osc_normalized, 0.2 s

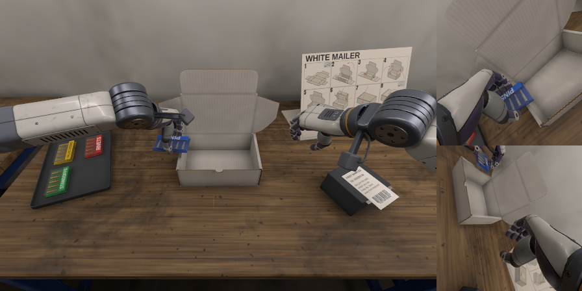R 526 -226 171, 34 -10 -93, 67 72 17, 36, tips 15 21 124, 21 72 125, 4 72 125, -13 73 122, -27 74 109. L 574 129 126, 3 -1 -100, -98 19 -4, 51, tips 15 -10 124, 21 -77 125, 4 -76 125, -12 -75 122, -28 -88 110. Base. Head 0 45. Camera 132 0 547, 71 0 -71, 0 -100 0

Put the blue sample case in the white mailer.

[0.000, 0.000, 0.000, 0.000, 0.000, 0.000, 0.26, 0.000, 0.000, 0.000, 0.000, 0.000, 0.000, 0.000, 0.000, 0.000, 0.000, 0.000, 0.000, 0.000, 0.000, 0.000, 0.001, -0.346, -0.002, 0.000, 0.002, 0.133, 0.24, 0.000, 0.000, 0.000, 0.000, 0.000, 0.000, 0.000, 0.000, 0.000, 0.000, 0.000, 0.000, 0.000, 0.000, 0.000, 0.000, 0.000, 0.000, 0.000, 0.000]
